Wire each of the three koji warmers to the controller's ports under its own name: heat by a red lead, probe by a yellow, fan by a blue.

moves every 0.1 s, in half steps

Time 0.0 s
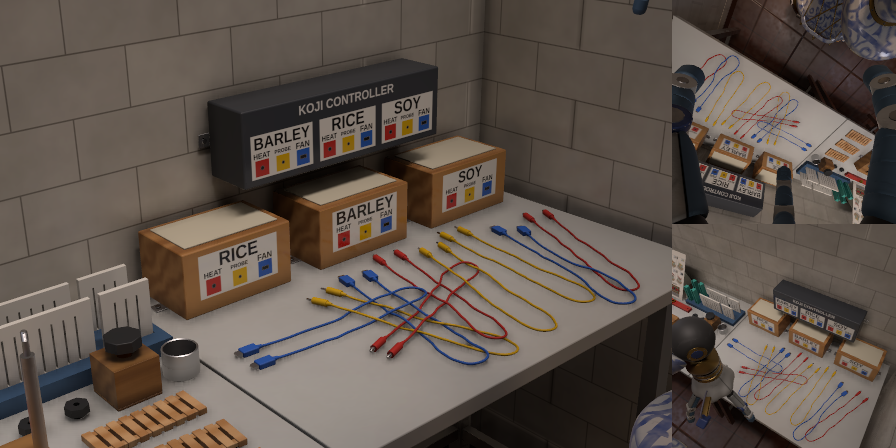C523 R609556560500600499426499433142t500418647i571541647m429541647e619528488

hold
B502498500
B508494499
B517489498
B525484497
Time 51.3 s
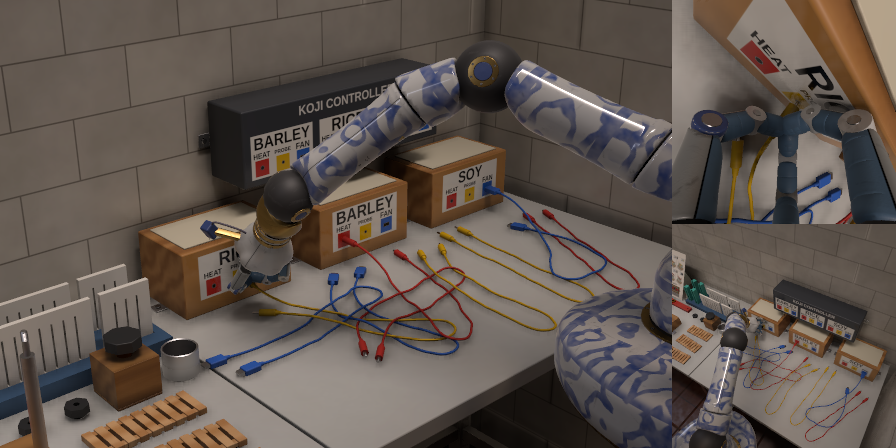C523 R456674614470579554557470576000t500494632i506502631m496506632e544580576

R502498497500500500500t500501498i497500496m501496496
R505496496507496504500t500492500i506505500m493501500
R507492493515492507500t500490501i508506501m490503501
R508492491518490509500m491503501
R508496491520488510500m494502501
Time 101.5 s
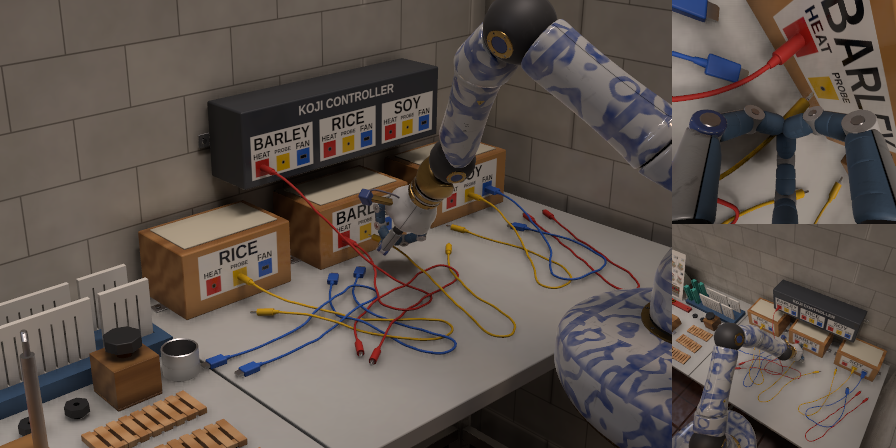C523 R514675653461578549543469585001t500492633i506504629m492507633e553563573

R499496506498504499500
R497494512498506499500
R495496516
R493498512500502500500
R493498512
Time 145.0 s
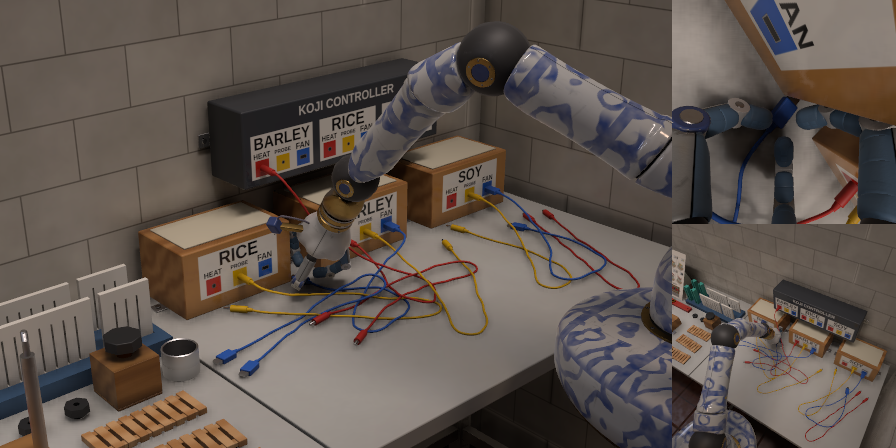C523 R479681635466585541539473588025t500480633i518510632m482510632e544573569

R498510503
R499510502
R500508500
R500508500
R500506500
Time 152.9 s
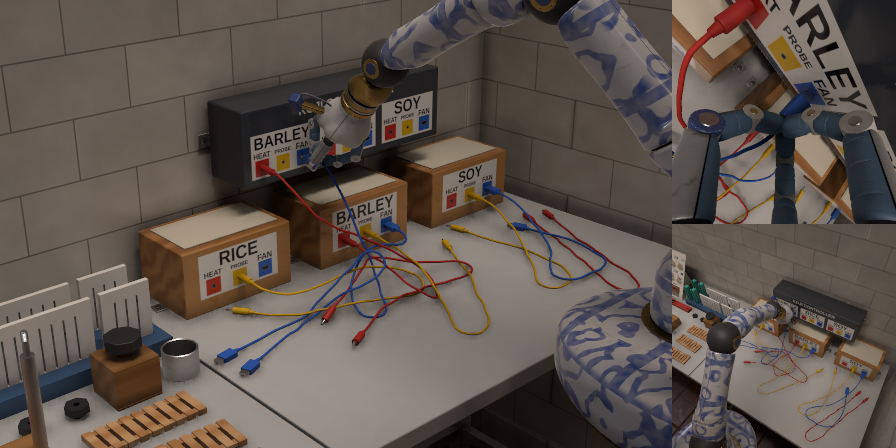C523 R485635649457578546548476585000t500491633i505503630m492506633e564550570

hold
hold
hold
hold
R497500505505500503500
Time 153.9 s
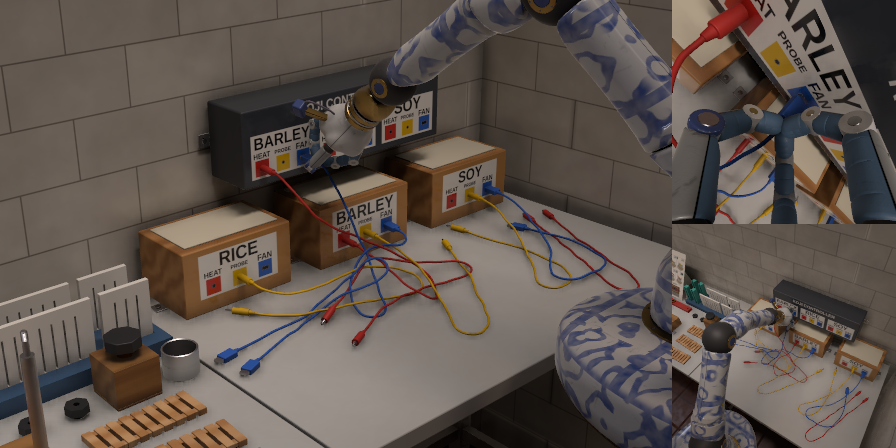C523 R484635650451568555550470582001t500491633i505503630m491505633e563550567

R489500514
R489500517
R491500515
R488498516
R484498518
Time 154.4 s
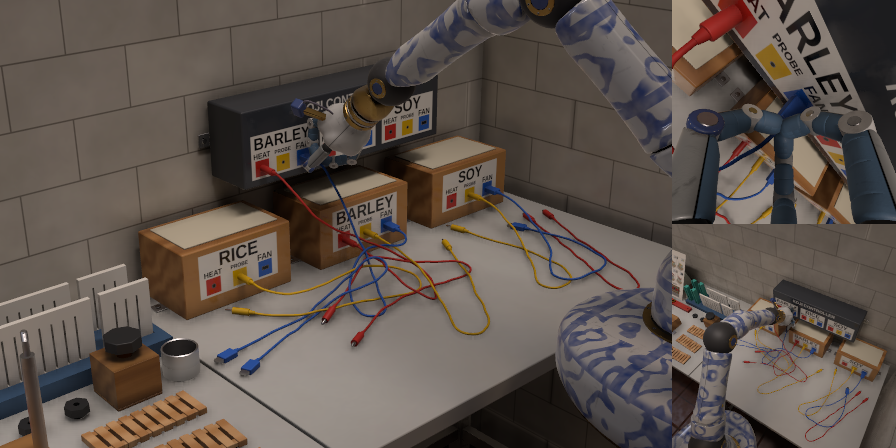C523 R483635651451568555550470582001t500490633i504503630m491505633e562551568

R483498520
R498504503500500500500
R496500502
hold
hold
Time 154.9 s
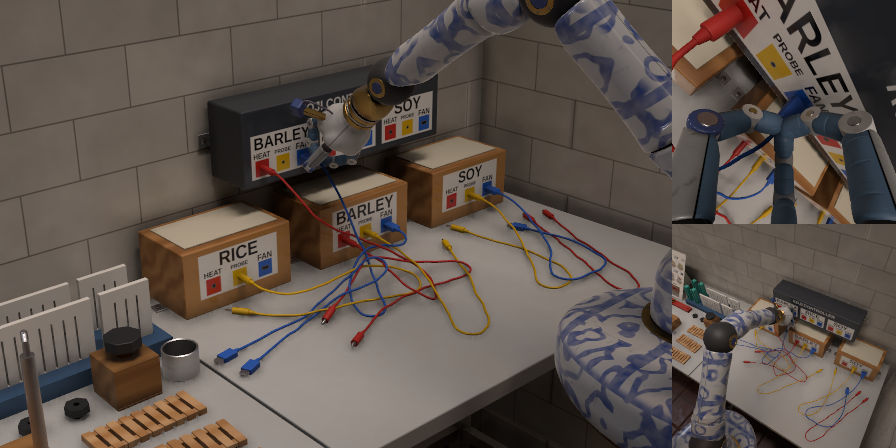C523 R483635651451568554550470582001t500490633i504503630m491505633e562550567

hold
hold
R497500505502502501500
R499498502
R501498498501500503500
R505500496
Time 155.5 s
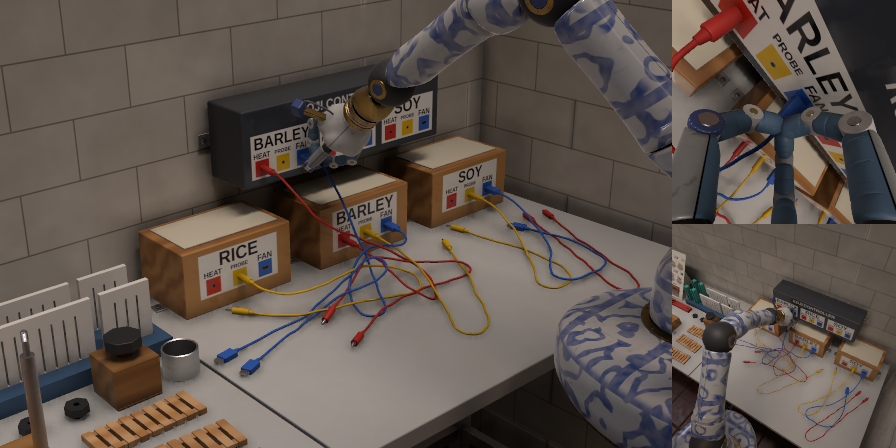C523 R484635651451568555550470581000t500491633i504503630m491505633e562550567

R507500493
hold
hold
R504498498
Rt500511492
hold
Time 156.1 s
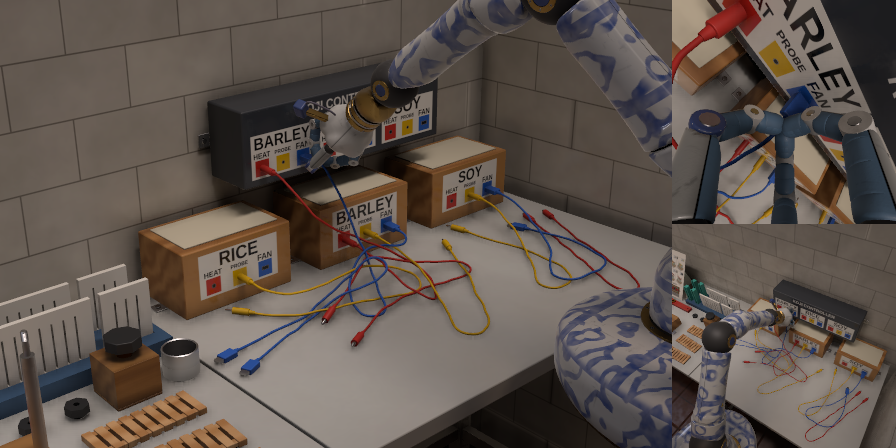C523 R484635650451567555550471581000t500492633i505503631m492505633e563549566

hold
Rt500507494i494496494m510494491
Rt500500498i502500499m502498497
R501498498t500494499i507504501m496502499
Rt500494500i507504502m494502500
Rt500495501
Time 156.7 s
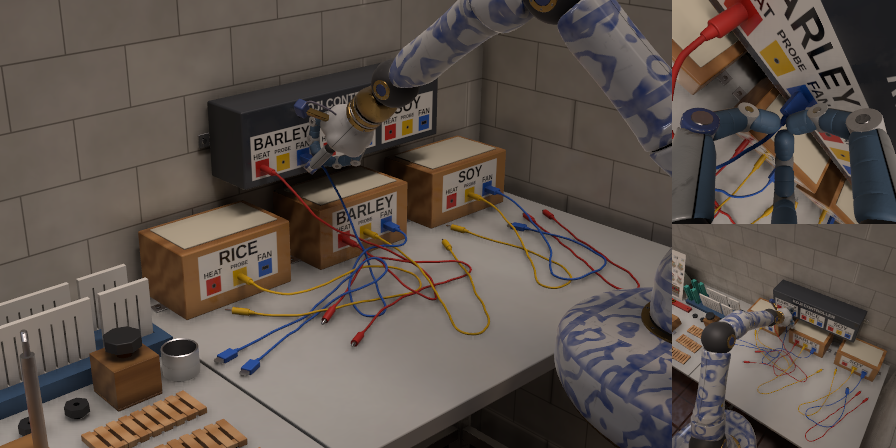C523 R485635649451567555550471581007t500487632i510506631m490506632e563549566

Rm497501501
hold
hold
hold
R501500498
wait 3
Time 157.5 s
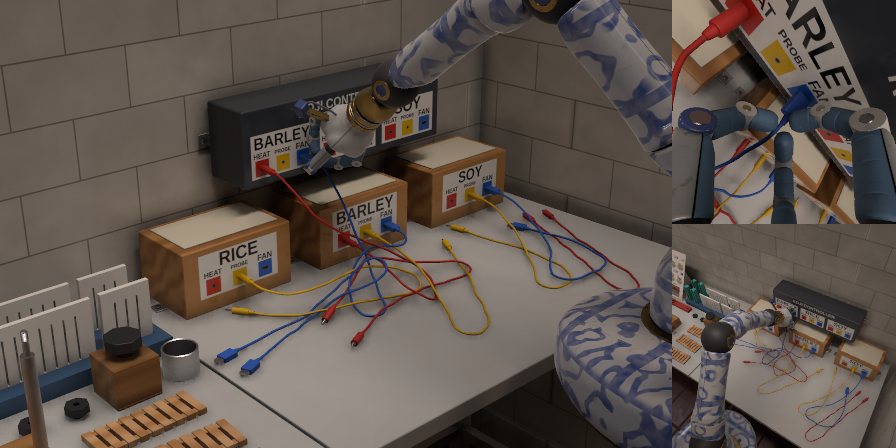C523 R485635649451567555550471581013t500485633i512507633m487507633e563549566

R515492483500502500500t500497500i504502500m497502500
R533486466499504497500
R562484456498510496500
R585494461496518495500i501501500
R600508482493526493500
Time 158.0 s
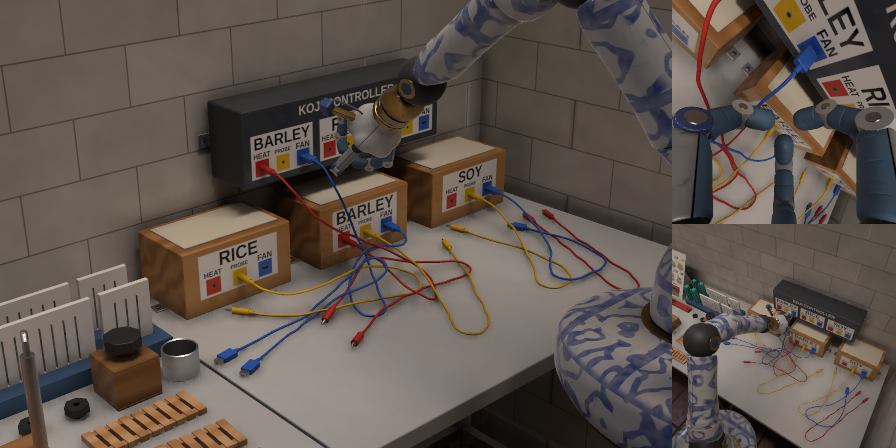C523 R499633641457570558557471577020t500483633i516509633m484509633e567542556

R606520504490532489500
R606528526490536489500
R603532538490536489500
R599532549489534491500
R595534556489534491500
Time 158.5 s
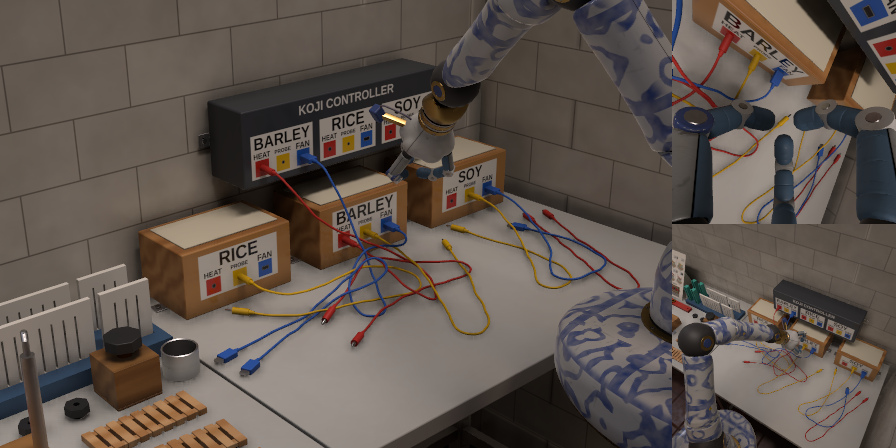C523 R527641650481578560576472559020t500482633i515509633m484509633e566542552

R586546558488534493500
R575560553488530493500
R557580540491522495500
R539598524495516497500
R523610512497512498500
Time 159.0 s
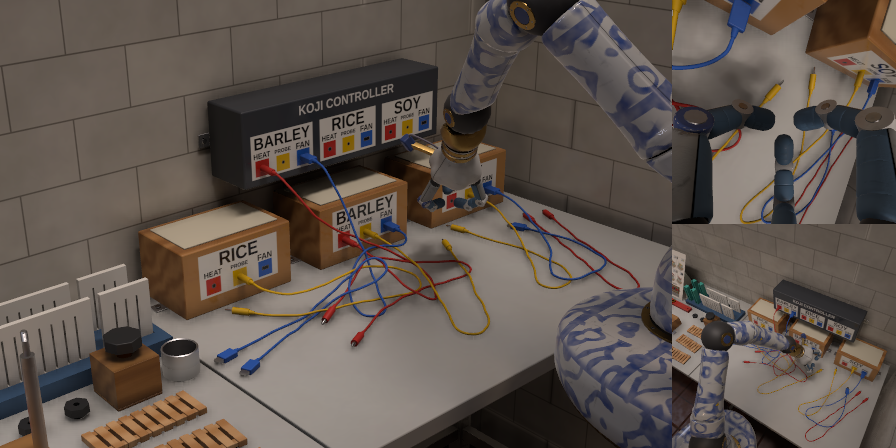C523 R543661660498583556586472544020t500482633i515509633m484509633e559553566

R511610505497508498500
R506590501498506499500
R504560500
R502530497
R501510498
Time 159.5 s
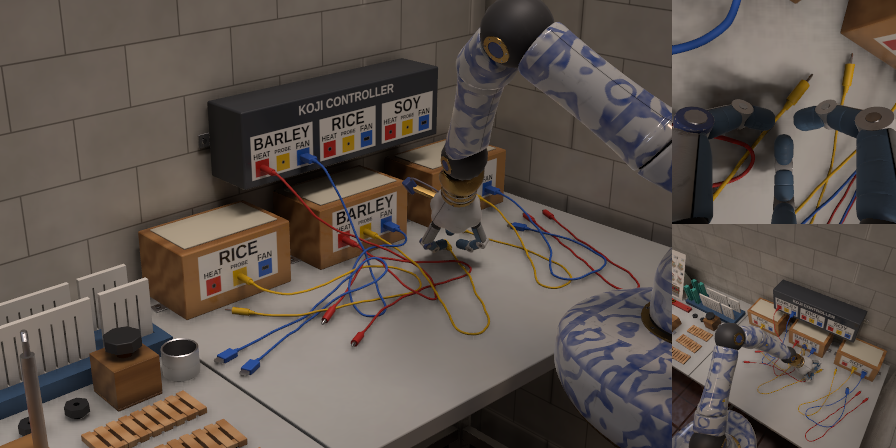C523 R545678660501583555587472541020t500482633i515509633m484509633e552565573

hold
hold
hold
R500500504500498500500
R499502509500494500500
R501502510500492500500
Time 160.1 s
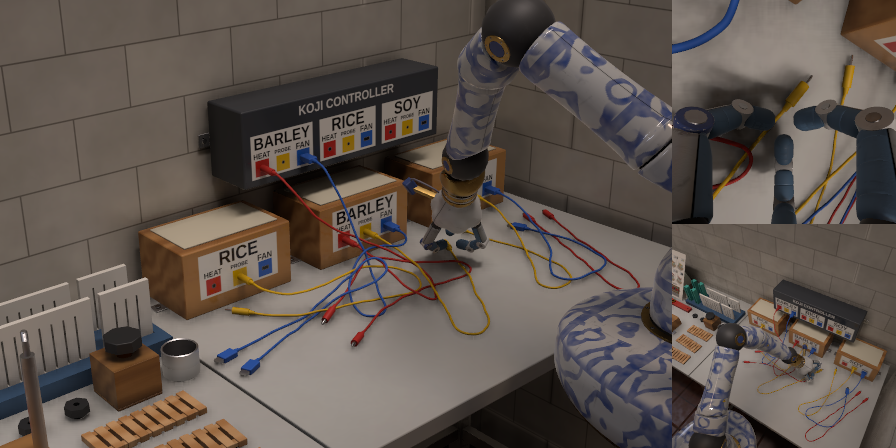C523 R545679661500583555586472542020t500482633i515509633m484509633e553565575

R501502510500492500500
R499502509500492500500
R498504511502492501500
R500502512502492501500
R501502510500492500500
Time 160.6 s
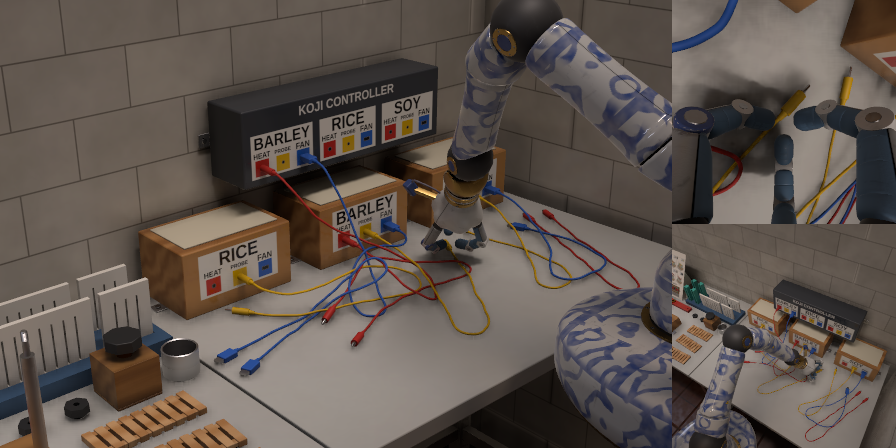C523 R544680664496583556583472548020t500482633i515509633m484509633e556564579

R501502510499492502500
R501504510501492503500
R501504510502492501500
R499506509500492500500
R500506507500492500500
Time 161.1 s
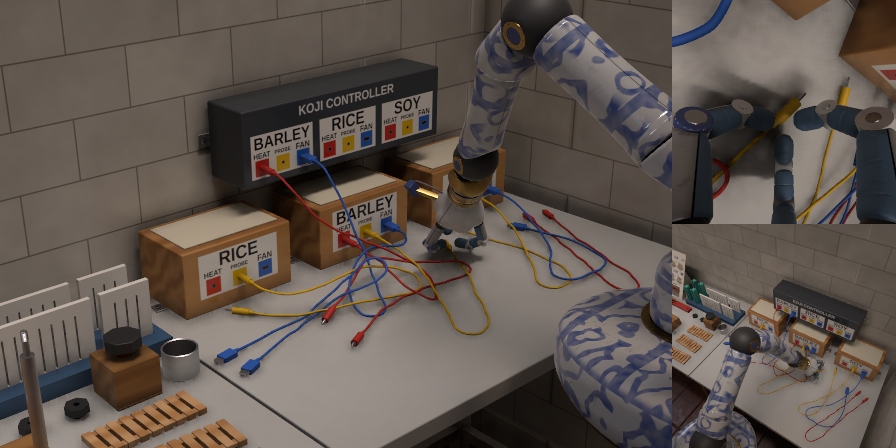C523 R544681666491583555579472554020t500482633i515509633m484509633e561564584

R503508507
R501508503500498500500
R499510502
R500508500
R500508500
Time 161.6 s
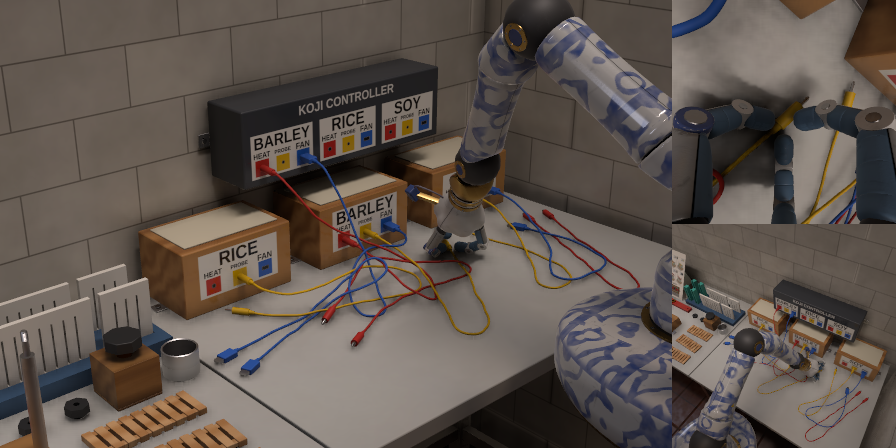C523 R544683667490583555578472556020t500482633i515509633m484509633e562565587

R501508498
R500506500
R500500500t500499500
hold
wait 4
R500504500t500503500i497498500m503498500
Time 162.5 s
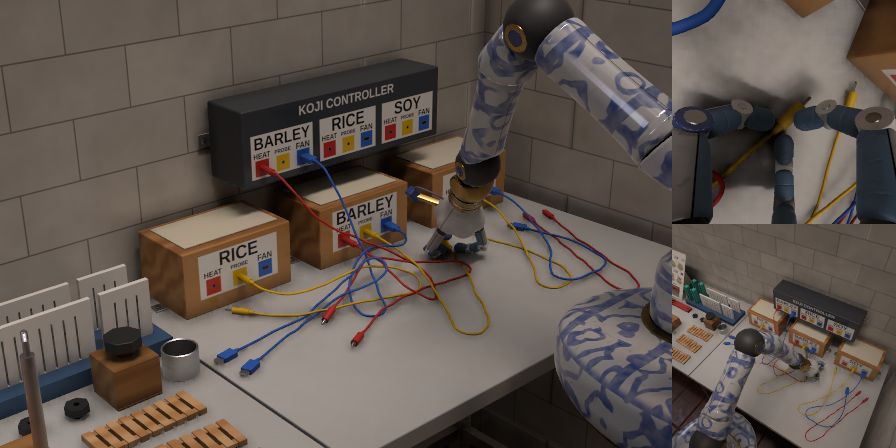C523 R544684667490583555578472556020t500482632i515509633m485509633e562566587

R500508500502498501500t500502499i497498498m503498498
R500512500t500503499i496497498m504497498
R502516501t500503498i496497497m504497497
Ri496498498
Rt500502500i496498498m503497499
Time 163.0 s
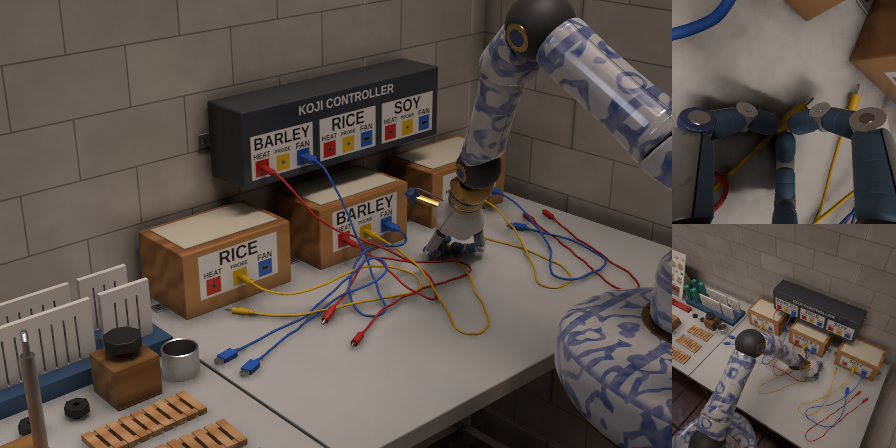C523 R544684667488583555578473557009t500487630i511506630m490507630e562566588

Ri499499500m500498500
Rt500500501
Ri500500501
hold
hold
R506512506502500497500
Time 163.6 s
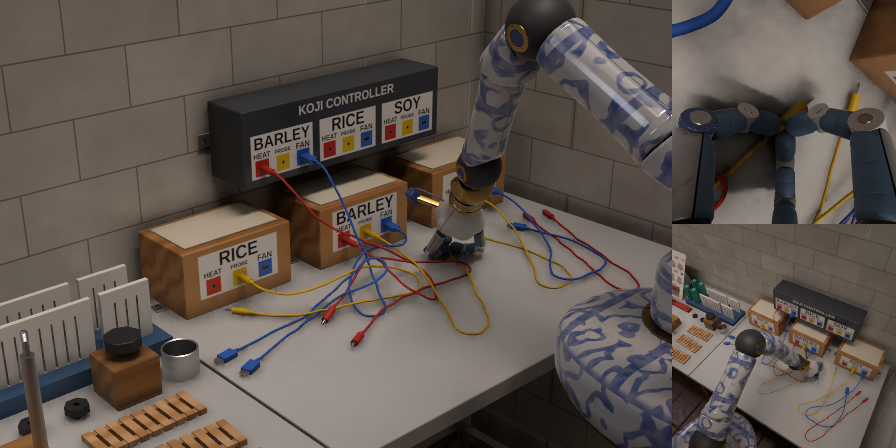C523 R544684667489583555578473557007t500488630i510505629m491507630e562566588

R506510509501500494500
R506506506
R505500503t500501500i499500500m501499500
R506490499t500502500m502499500
R503478495i498499500
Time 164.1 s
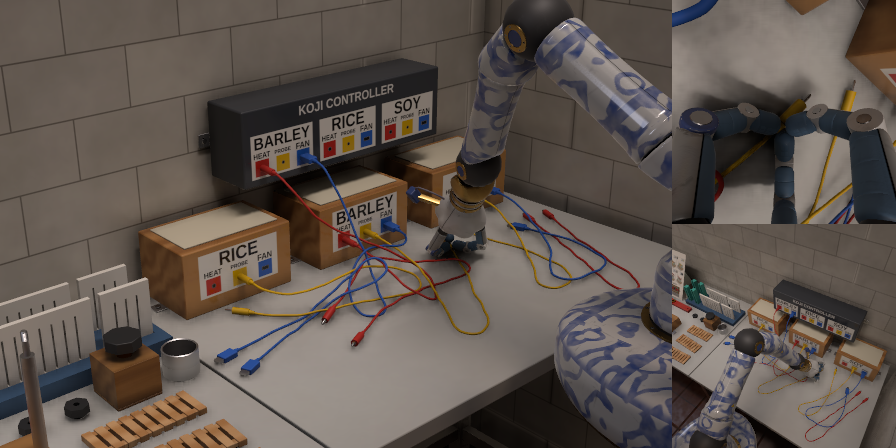C523 R545683667490583555577471557006t500488631i509505629m491506630e562566587

R501466491t500503500i498499500m503499499
R501462491
R501476494m502498499
Rt500503498i498499499m503497498
Rt500502499i499499500
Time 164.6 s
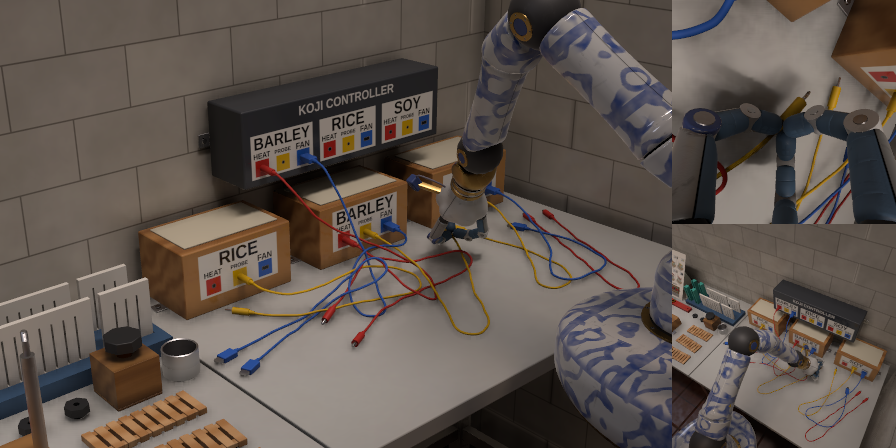C523 R545677666491583556577471557004t500489631i507504629m492507631e563561583

Rt500503498i499499500
R500494500i499499500m503496498
R499472497500490500500t500504498i498499500
R500446496502478501500t500505497i497498498m505495496
R501414491502464501500m504496496
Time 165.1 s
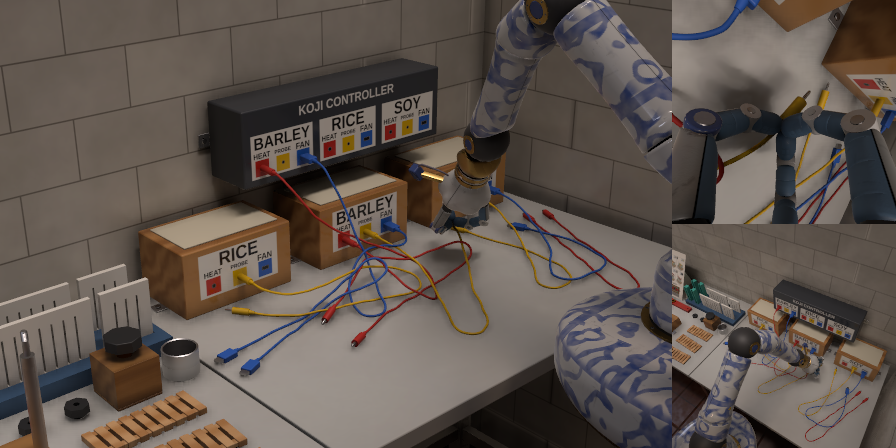C523 R545670665485582555571470564002t500489632i506503629m492507631e568556583

R496390488500452500500m506495495
R483380478500446500500t500506496i496498497m507494494
R465388465502446501500t500507495i495498496m508493493
R439416450501448503500t500509495i493496495m510492493
R419440438501448503500t500510494i492496494m511491491
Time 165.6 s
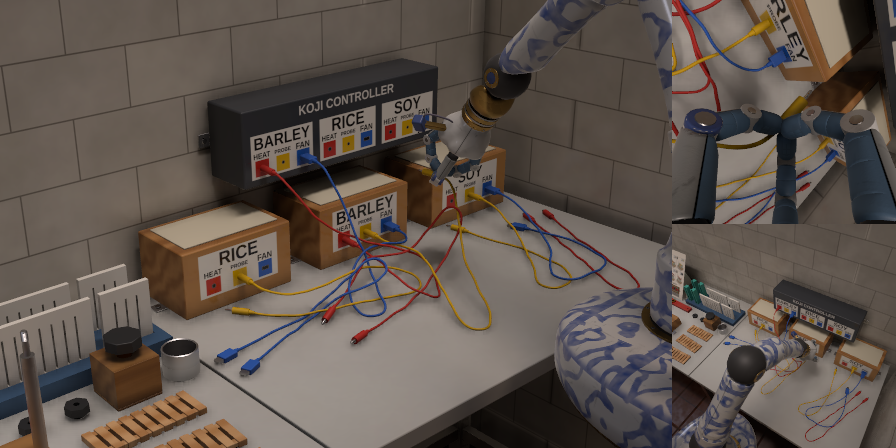C523 R535644655461582543535470589001t500490632i505502629m493507631e597541580

R407460430501456503500
R399468428500468504500t500510493i491495494m511491491
R391472433500482504500
R390474442
R387474451501502506500t500508495i494497496m508492493
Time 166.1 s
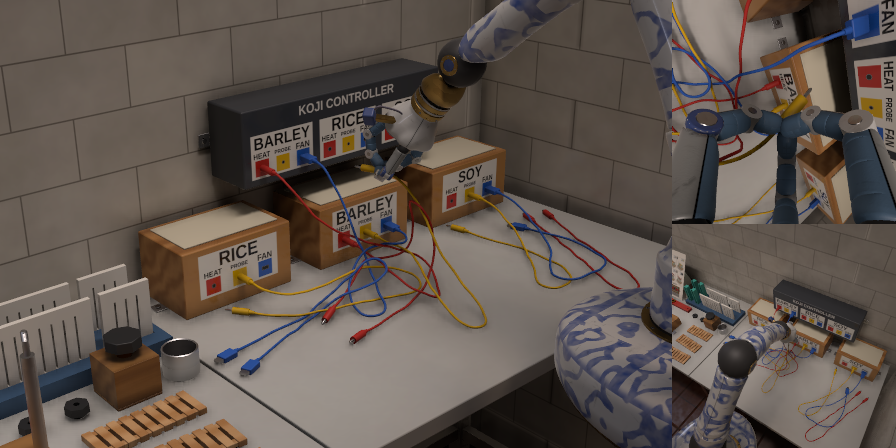C523 R510636640452580535517469594001t500490633i505502630m493507632e592539576

R384474459501510506500e416508457
R386484474501526503500e397522450
R390494491501542503500t500510494i492496495m510491492e379536441
R412502509503542502500t500510492i491495493m511490490e391546452
R444512526503534502500t500511492i490495492m512490489
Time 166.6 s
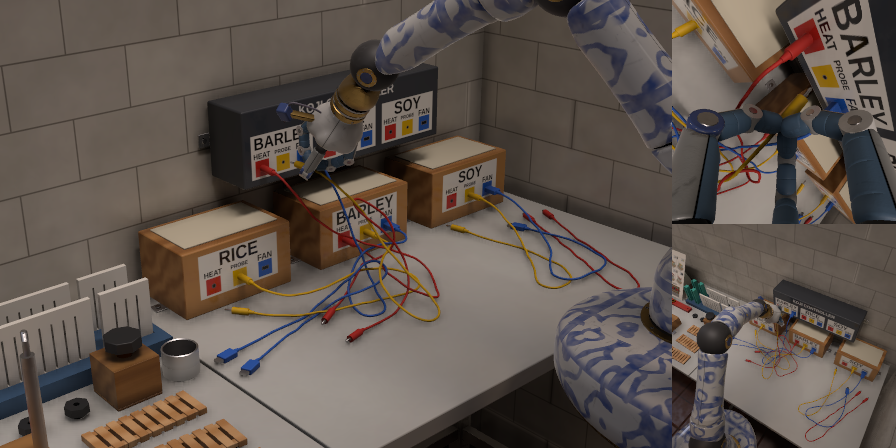C523 R481634636461579548543469585001t500490633i505502630m493507632e566546564

R476512527503520502500
R494506513502508501500
Rt500511492i491495493m511490490
R502500501t500508495i493497496m508492493
hold
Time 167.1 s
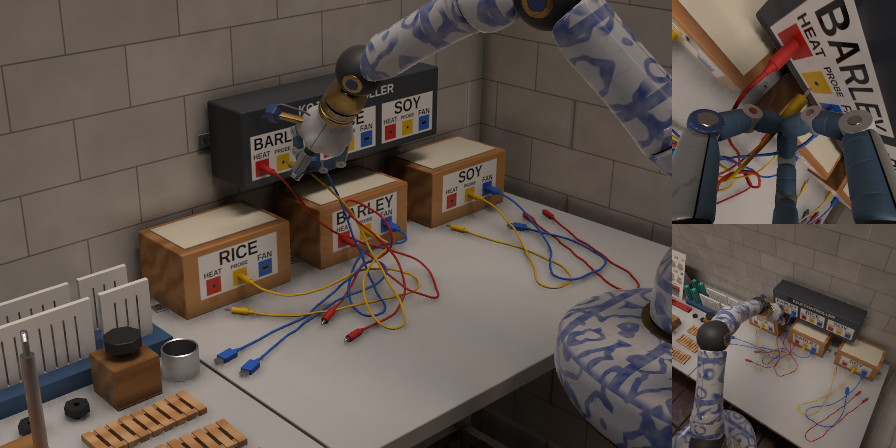C523 R479635639464578551548469582001t500490633i505502630m493507632e560550563

Rt500509494
Ri493497495m509492493
hold
R500500500500504500500
R499500502498508499500
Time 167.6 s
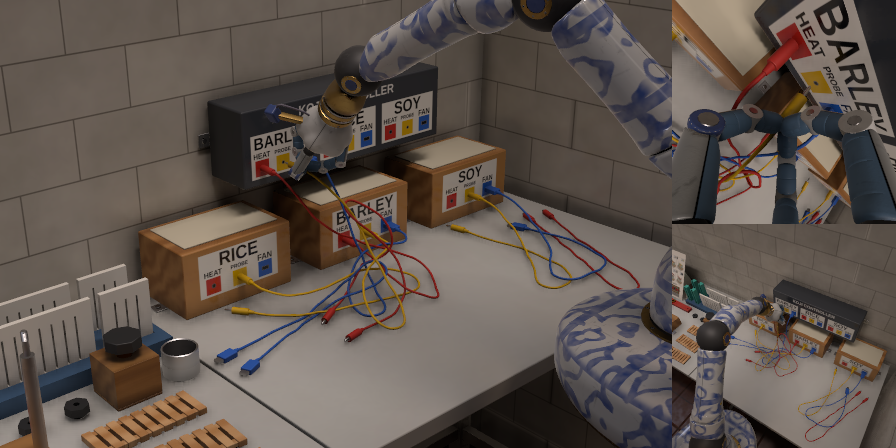C523 R479635639465578551549469581001t500490634i505502631m493507633e560551562

R498502503497512498500
R499502506497512498500
R496502507498508499500
R493500507
R492500509
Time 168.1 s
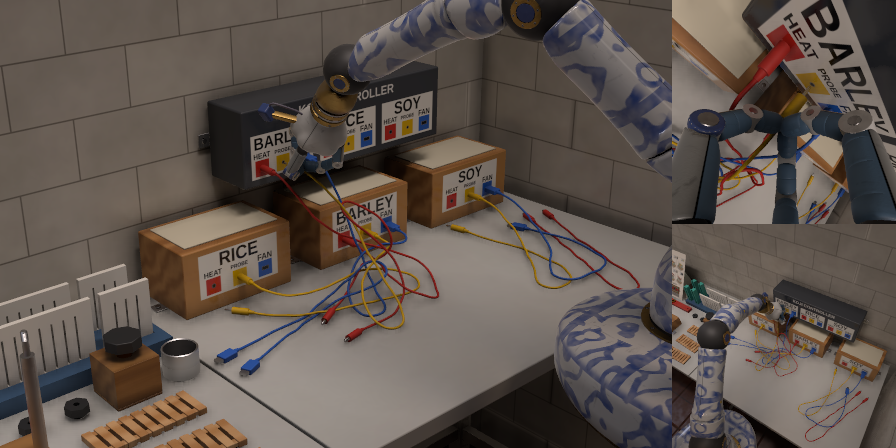C523 R478635640469580552555470578001t500490634i505502631m493507633e557553563

R492498509
R496500507
R498500503
R499498502500500500500t500510493i492496494m510491491
Rt500511492i491495493m511490490
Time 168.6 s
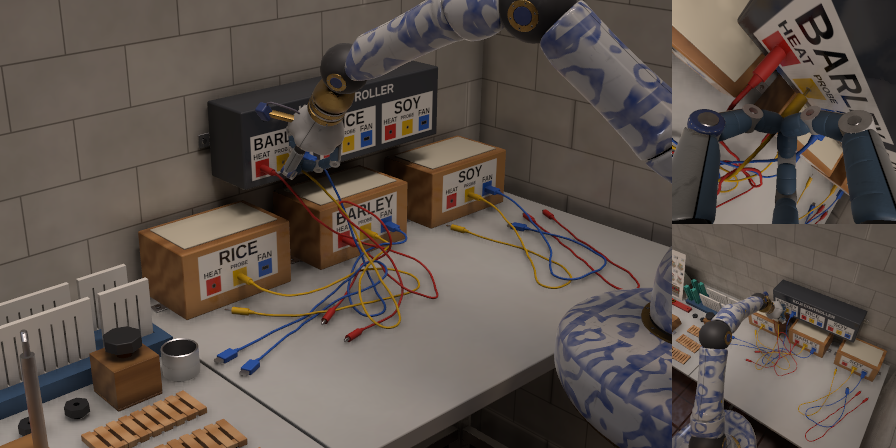C523 R477635642469580552554470578001t500490634i505502631m493507633e556554564

Rt500512491i489494491m513489488
R498500503505500503500
R497500505513500510500
R495500504518498516500
R495500504518498516500i490495492m512490489
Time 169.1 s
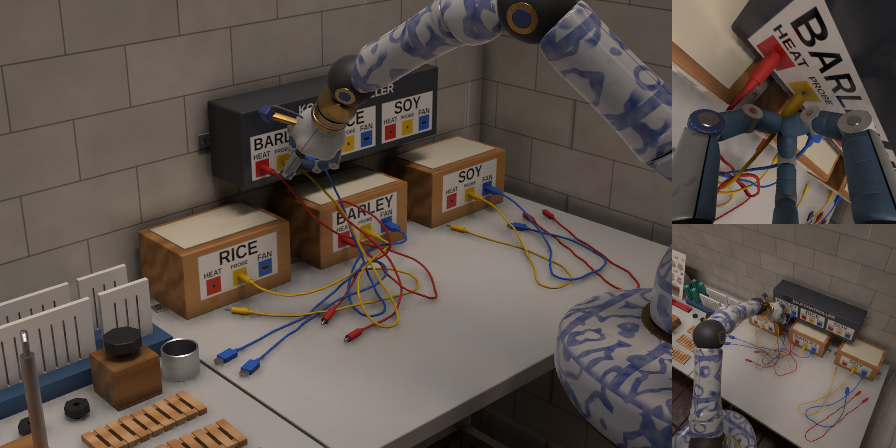C523 R477635642463572559557467576001t500490634i505502631m493507633e555554560

R495500504514500511500t500509494i493496495m509491492
R493500507t500510493i491496494m511490491
R491500511t500511492i490495492m512490489
R491500515t500512491i489494491m513489488
R491502515
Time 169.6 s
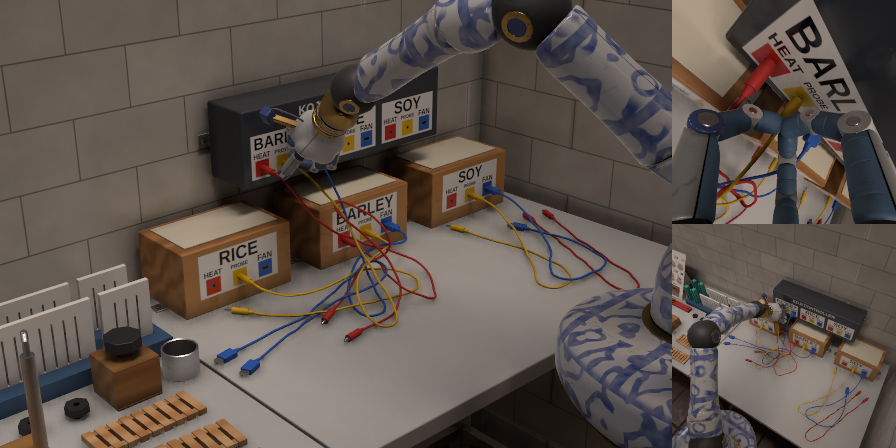C523 R475635643461568562558466574001t500490633i504502631m493508633e552555556

R489502517
R491502515
R488502516
R486502519
R484502523
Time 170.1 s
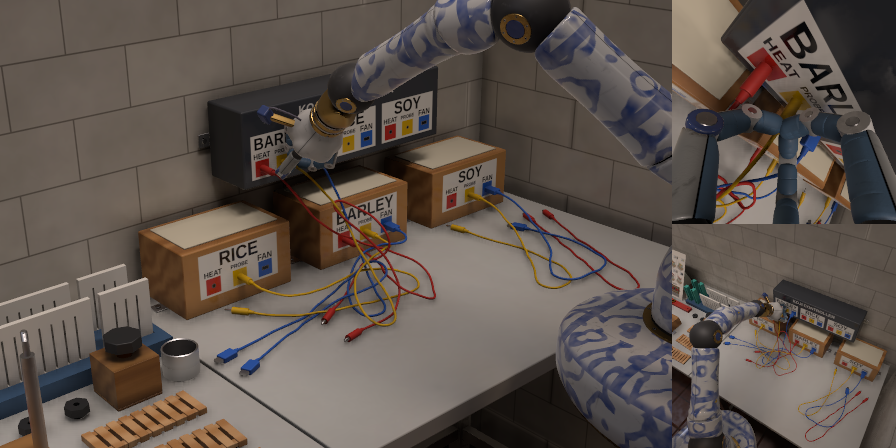C523 R475635644461569562558466574001t500490632i503502630m493509633e552556557

R480502525
R497504505500500500500
Rt500510496i495496496m513489491
hold
hold
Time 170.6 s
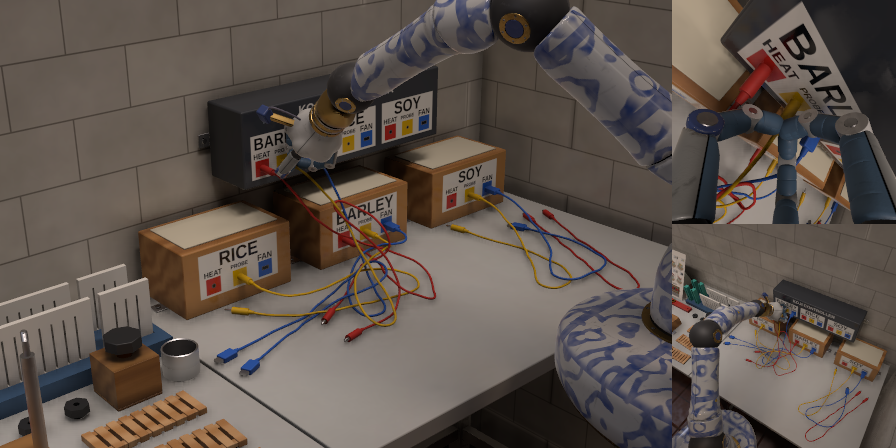C523 R474635644461568562558466574001t500490632i502502630m491509634e552556557

R497504508t500510494i494495494m513488489
hold
Rt500511494i493495493m515487488
R500504504502500501500
R503504502
R507504497t500511493i493494492m515487486
R509502494
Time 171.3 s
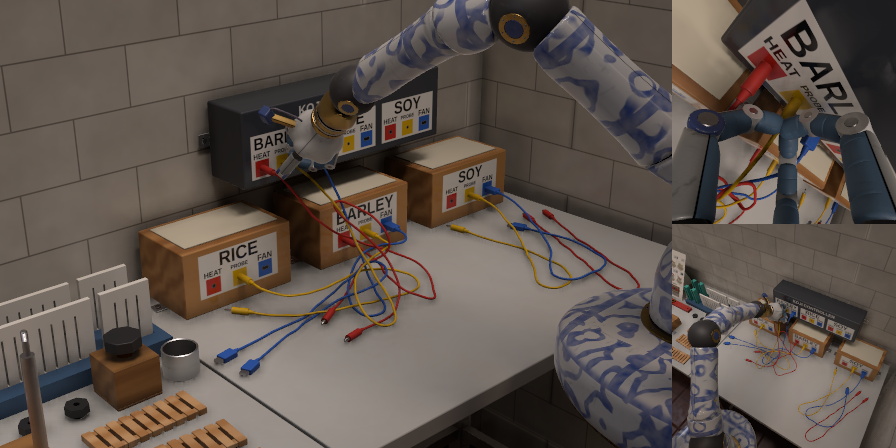C523 R475635644461568562558466574000t500491633i503503631m493509634e552555556

R509502494498500499500
Rt500512492i491494491m513487487
Rt500511493i492495492m511488489
Rt500512492i491494491m512488488
Rt500510493i494496493m511490489
Rt500504497i499499498m505494495
R504500498t500498500i505502502m498498500
Rt500494500i508504502m494500500
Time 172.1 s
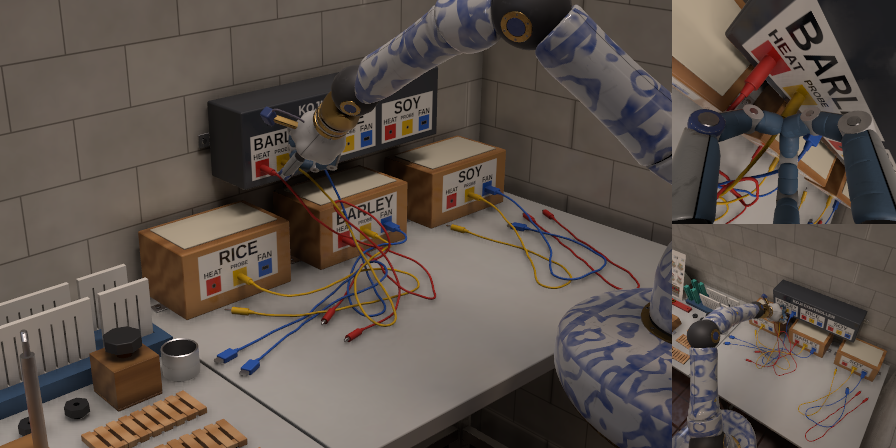C523 R476635643461568562558466574001t500491633i505503631m494508633e553554555

hold
Ri505503501m495500499
Rt500499500i503502500
hold
hold
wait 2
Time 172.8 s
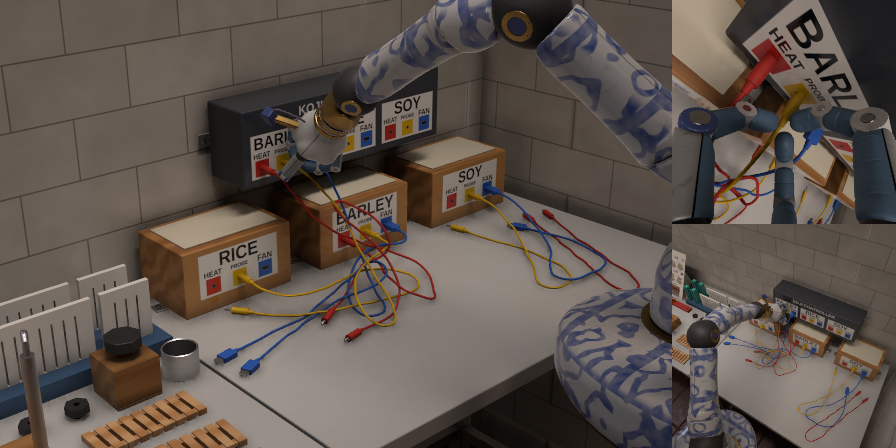C523 R476635643461568562558466574013t500486632i513507632m488507632e553554555

hold
hold
hold
R501500498
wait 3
R516492482t500496500i503502500m497502500
R537484464498498499500
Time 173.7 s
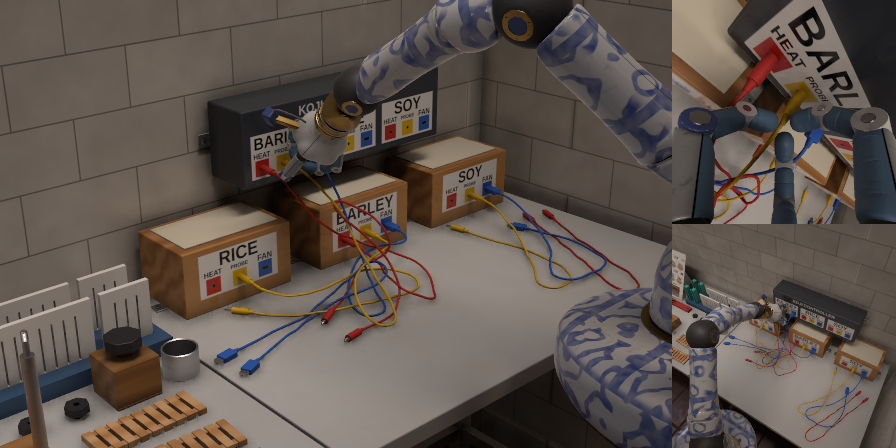C523 R477635642461568562558466574014t500485633i513508632m487508632e553553554

R570482459497494498500m497501500
R598488474496492495500t500499500
R615502505494492494500
R617514532493490493500
R616522548493488493500
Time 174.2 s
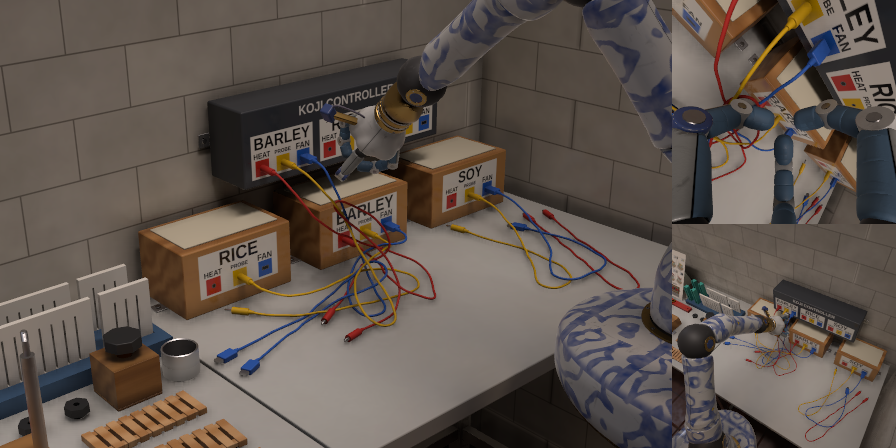C523 R502634639459572556551467579020t500482633i516509632m484509632e570540555

R617520554493488493500
R607518555494490494500
R601516558494490494500
R601518565493490493500
R603516573491490495500e615524583
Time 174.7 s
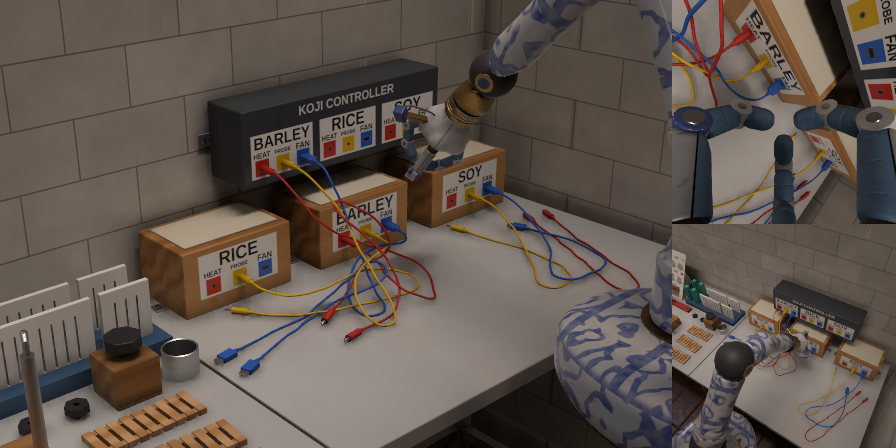C523 R529639653458577548541469586020t500482633i516509632m484509632e597539576

R603518580493490496500
R600518581496488495500
R596528581496488495500
R589542581494490494500
R562570574496492495500
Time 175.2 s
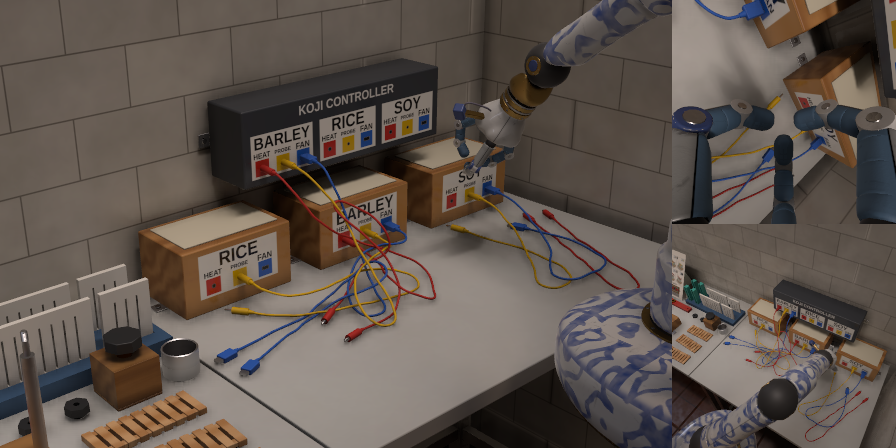C523 R554646673458582539530472591020t500482633i516509632m484509632e623551595

R531596559498494496500
R504614547498496496500
R489618538499496497500
R484598526500498496500
R488572516
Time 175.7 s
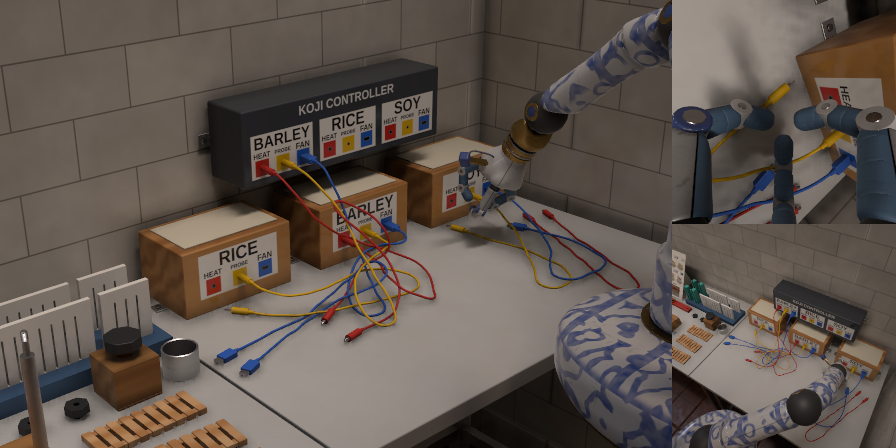C523 R557671685458584535525473593020t500482633i516509632m484509632e622572611

R493538507501500498500
R498514503
hold
hold
hold
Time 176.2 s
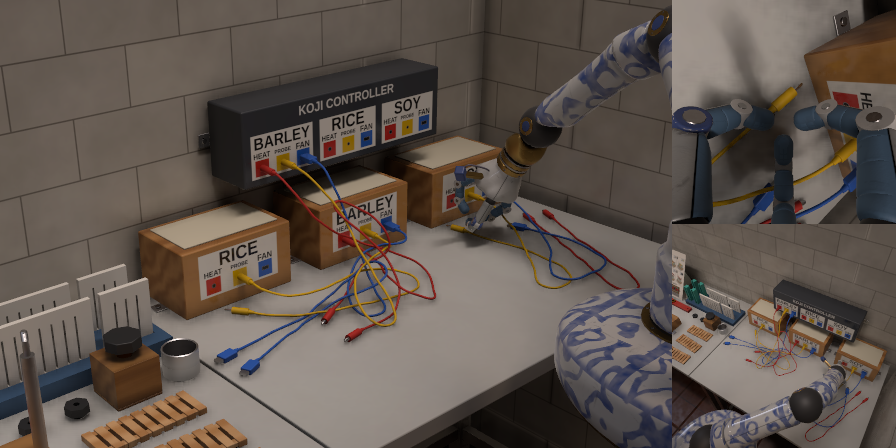C523 R555678687459584536525473593020t500482633i516509632m484509632e620576613

R493504500502500501500
R488508500
R486510500501500503500
R487510499501498503500
R491512499
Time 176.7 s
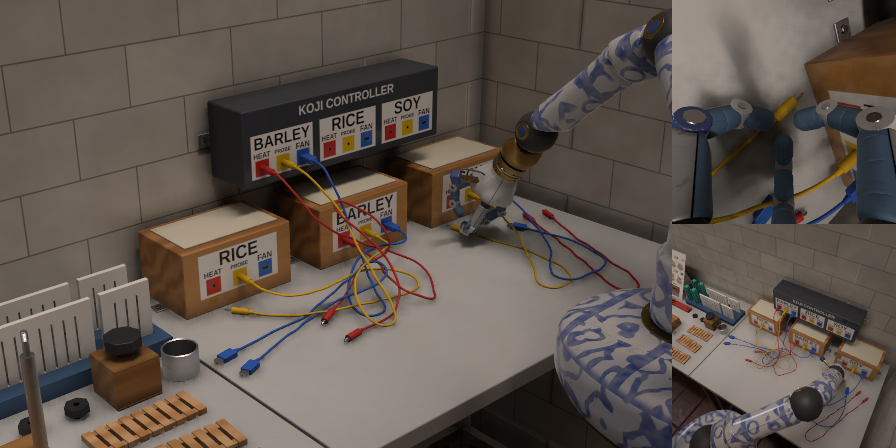C523 R553680687458583536525472593020t500482633i516509632m484509632e619578614

R496514500502500501500
R497514501
R500512500t500503500i498499500m502499500
R500510500t500502499i498499499m502499499
R499510502t500504498i495497497m505498497
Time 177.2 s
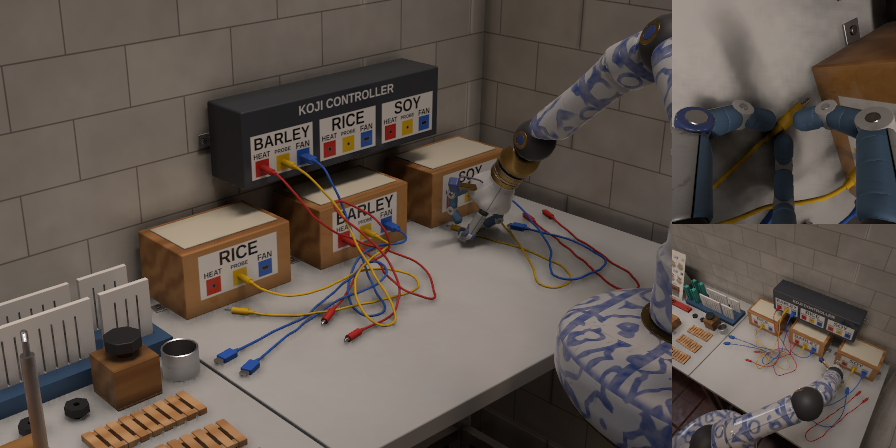C523 R552683687457583537525472593019t500483633i515509632m485508632e618580615

R499508502t500504500i497498500m504498500
R499510502i497498501
Rt500502502i498499502m502499502
Rt500500501i498499499m501499499
R501508503t500501499i496498497m503497497
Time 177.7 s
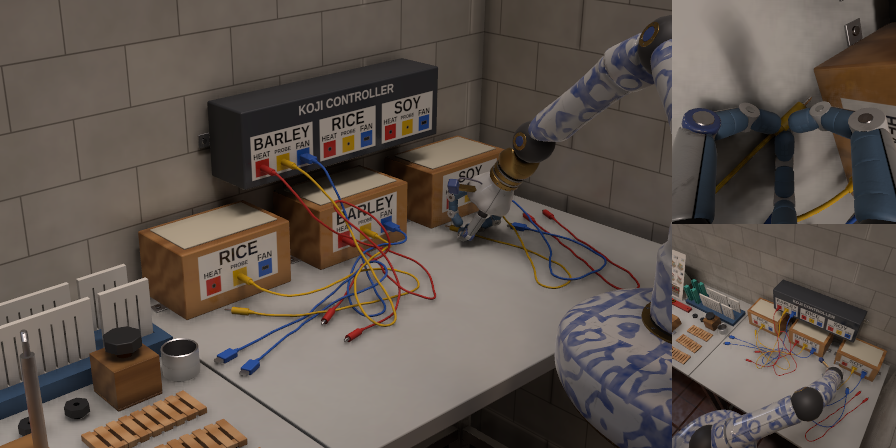C523 R552684687457583536525472593009t500488632i512507632m489507632e618580615

hold
Rt500502499i496498498m504497498
Ri498499500
hold
Rt500503498i498499500m504497497
Rt500504498i498498500m504496497
